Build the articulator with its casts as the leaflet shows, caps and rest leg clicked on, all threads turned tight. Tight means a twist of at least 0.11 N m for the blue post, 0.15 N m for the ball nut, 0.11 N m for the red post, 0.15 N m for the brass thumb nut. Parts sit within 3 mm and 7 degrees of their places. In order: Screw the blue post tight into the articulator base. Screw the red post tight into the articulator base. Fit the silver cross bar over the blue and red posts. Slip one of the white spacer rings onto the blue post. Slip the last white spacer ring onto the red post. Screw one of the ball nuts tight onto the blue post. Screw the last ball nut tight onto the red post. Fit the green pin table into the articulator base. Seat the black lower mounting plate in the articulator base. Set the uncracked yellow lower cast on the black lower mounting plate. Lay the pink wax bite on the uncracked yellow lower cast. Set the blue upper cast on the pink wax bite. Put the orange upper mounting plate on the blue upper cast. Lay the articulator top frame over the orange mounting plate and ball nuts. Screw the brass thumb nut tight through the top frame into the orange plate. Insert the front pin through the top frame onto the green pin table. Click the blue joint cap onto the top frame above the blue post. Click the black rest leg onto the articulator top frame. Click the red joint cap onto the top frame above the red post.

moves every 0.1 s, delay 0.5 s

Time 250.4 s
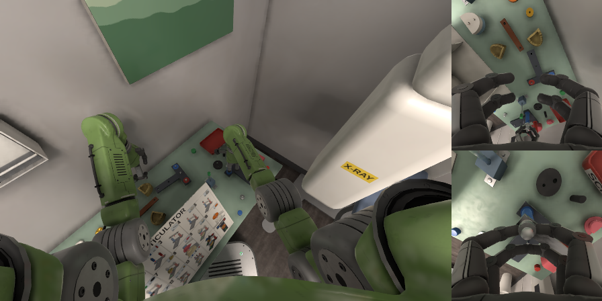C556 R511687355500600500508500600016t517485630i518517630m482506629r482496629e537607284 L417646327500600501473500596037t518526630i518474631m482474630r482526630e444604257 E493556

Ri499468476
Ri498468476
Ri498468476
Ri498468476
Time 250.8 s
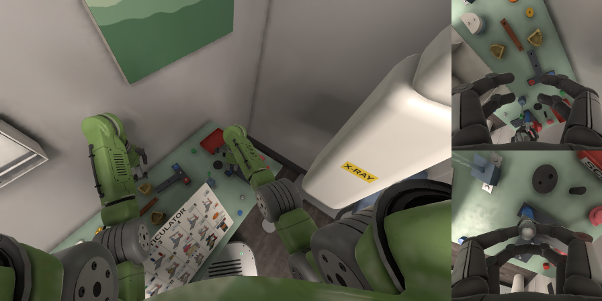C556 R511687355500600500517500598016t516486630i518518630m482506629r482496629e537607284 L417646327500600501473500596037t518526630i518474631m482474630r482526630e444604257 E493556

R502499500500502500500i498468476
R501499499500508500500i498468476
R501499498500514500500t503520483i498468476
R501500497501517500500i498468476
R500499497501517500500i498468476
R500499498500511500500t502520485i498468477
Ri497468476
R501499499500502501500i497468476
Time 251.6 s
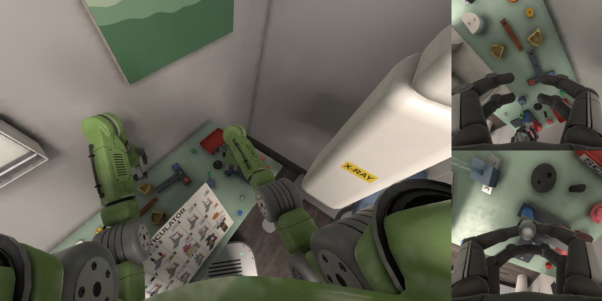C556 R511687354500600499527501596016t516485630i518518630m482506629r482496629e537607284 L417646327500600501473500596037t518526630i518474631m482474630r482526630e444604257 E493556

Rt502521484i497468476
Ri497468476e500510500
Ri497468476
Ri497468476
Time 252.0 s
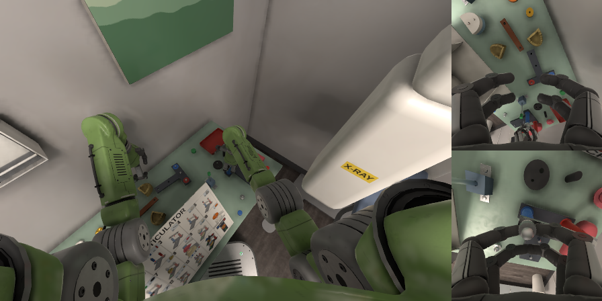C556 R511687354500600500541500591016t517485630i518518630m482506629r482496629e537606283 L417646327500600501473500596037t518526630i518474631m482474630r482526630e444604257 E493556

Ri497468476
R501499499500502500500t501521484i497468477
R500499498500510500500i497468477
R499499497500518500500i497468476
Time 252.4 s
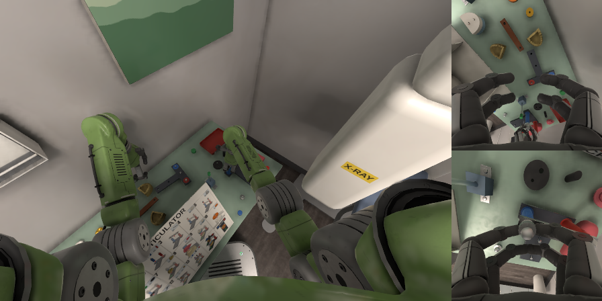C556 R511687353499600500541500591017t518485630i518518630m482506629r482496629e537608283 L417646327500600500473500596037t518526630i518474631m482474630r482526630e444604257 E493556

R500499498500515500500i497468476
Ri497468476
Ri497468477e501504499
Ri497468477
Ri497468477
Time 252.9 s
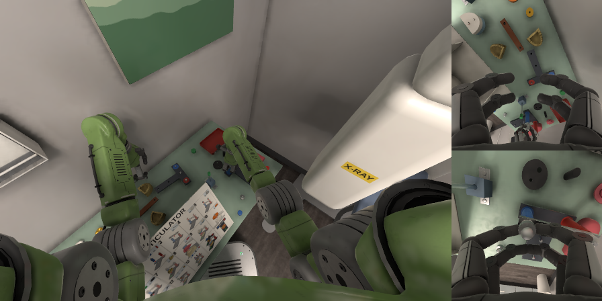C556 R511687353500600500552500586017t518485630i518518630m482506629r482496629e537607282 L417646327500600500473500596037t518526630i518474631m482474630r482526630e444604257 E493556

Ri497468476
Ri497468477
Ri497468477
R500499499500503500500i497468477
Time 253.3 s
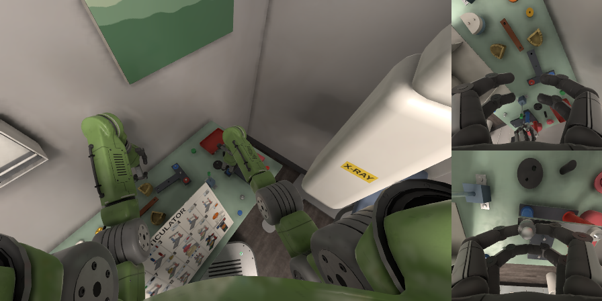C556 R511687353500600500556500583017t518485630i518518630m482506629r482496629e537608282 L417646327500600501473500596037t518526630i518474631m482474630r482526630e444604257 E493556

R499499498500511500500i497468477
R499499497500518500500i497468476
R498499498500515500500i497468477
Rt501516488i496474481m500474478r500526477
Rt500515492i500477484m500468474r500529473
hold
Rt501515491i500476482
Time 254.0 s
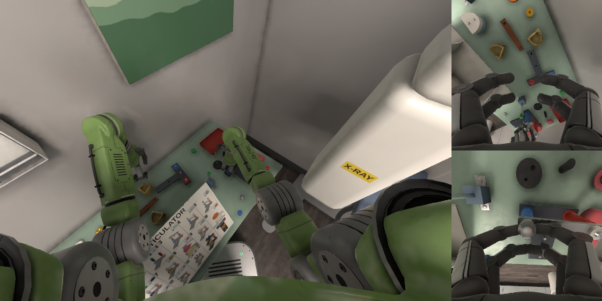C556 R510687352500600500563500577015t518486629i518516630m482506629r482496629e537607282 L417646327500600501473500596037t518526630i518474631m482474630r482526630e444604257 E493556

Rt501516489i500475480m500469472r500530472
hold
hold
R500499500m500470473r500530472
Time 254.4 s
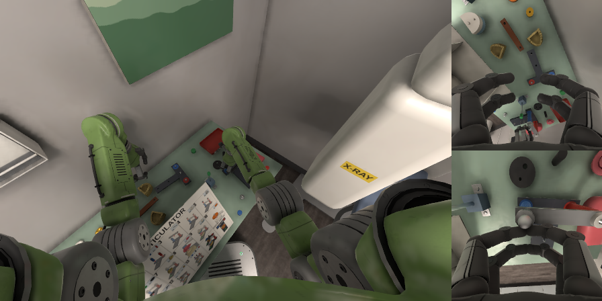C556 R510687352500600500571500571000t518494626i518506626m482506630r482496630e537607282 L417646327500600501473500596037t518526630i518474631m482474630r482526630e444604257 E493556

Rt500508494i500485487m500480483r500520482
Rt500492501i500505498m500502496r500498496
Rt500480504i500520502m500519500r500480500
R499499500t500479505i500522503m500521501r500479501
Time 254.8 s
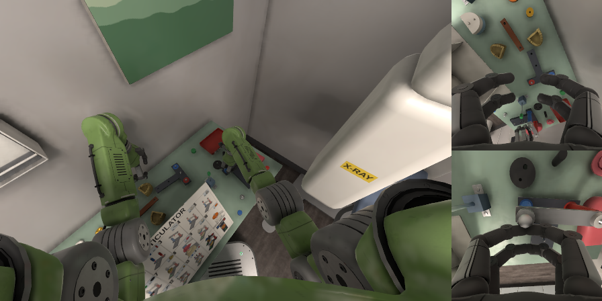C556 R510687352500600500571500571000t518495627i518505628m482505630r482495630e537607282 L417646327500600501473500596037t518526630i518474631m482474630r482526630e444604257 E493556

R500498499t500484504i500518504m500518503
R500493498t500494501i500508501
R501487497500499500500
R504483493501494500500t500501498i500501500m500501500e504499492
R508484488500488501500
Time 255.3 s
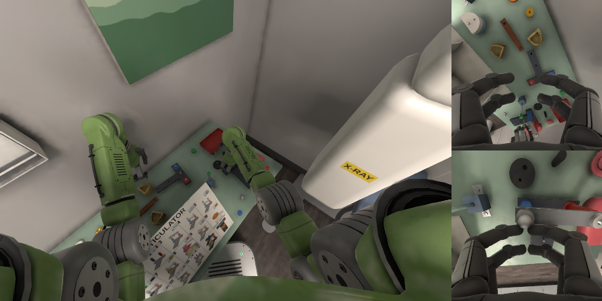C556 R510686352500600500571500571023t518479631i518518629m482518629r482482630e537607282 L417646327500600500473500596037t518526630i518474631m482474630r482526630e444604257 E493556

R512497481500477500500
R514511476500466500500
R515520473500461500500
R516521474500460500500
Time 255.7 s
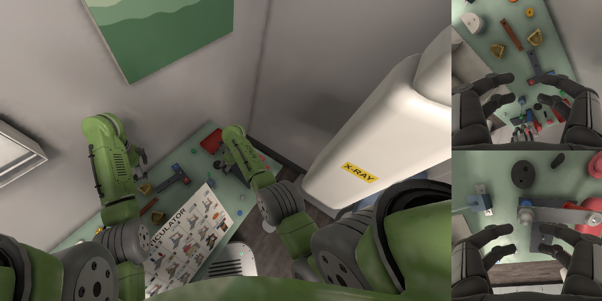C556 R510682351500600500568500573037t518473631i518526630m482526631r482474630e538606280 L417646327500600500473500596037t518526630i518474631m482474630r482526630e444604257 E493556

R516521474500460500500
R516521474500460500500
R515521473500460499500
R515520474500460499500
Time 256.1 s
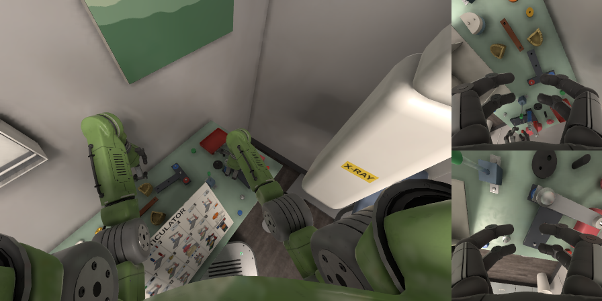C556 R515684343499600500531500595036t518474630i518526631m482526631r482474630e542609271 L417645327500600500473500596037t518526630i518474631m482474630r482526630e444604257 E493556

R513518478500465500500
R511516482500471500500
R507511487500479500500
R505507491500487500500
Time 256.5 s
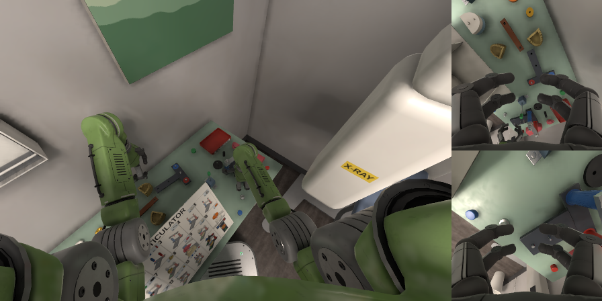C556 R522693332500600500474500596036t518474630i518526631m482526631r482474630e546614260 L417645327500600500473500596037t518526630i518474631m482474630r482526630e444604257 E493556

R502503496500494500500
hold
hold
hold
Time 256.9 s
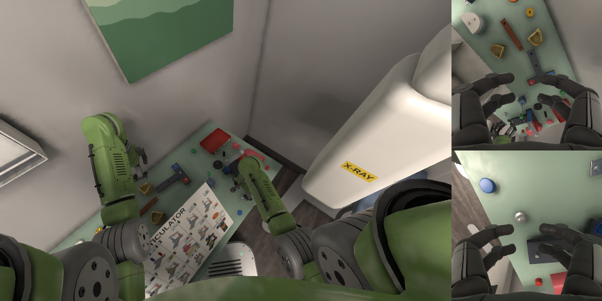C555 R526700324500600500436500577036t518474630i518526631m482526631r482474630e548617253 L417645327500600501473500596037t518526630i518474631m482474630r482526630e444604257 E493556

hold
hold
hold
R501505500e499497503
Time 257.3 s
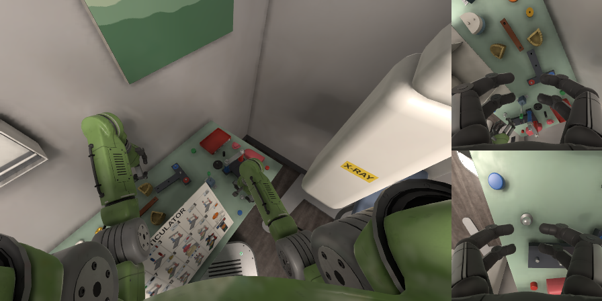C556 R527701324500600500432500573036t518474630i518526631m482526631r482474630e548617252 L417645327500600500473500596037t518526630i518474631m482474630r482526630e444604257 E493556

R501512500
R500519499
R500523499
R501519499
R501513499
R500506499
hold
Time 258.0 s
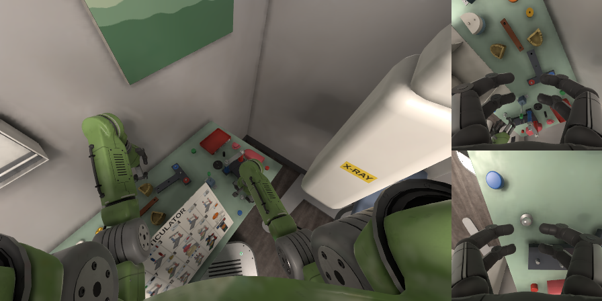C555 R527705324500600500432500573036t518474630i518526631m482526631r482474630e548618254 L417646327500600501473500596037t518526630i518474631m482474630r482526630e444604257 E493556

hold
Rt500506500i500495500m500495500r500505500
Rt500511500i500489500m500489500r500511500
Rt500511500i500488500m500488500r500512500
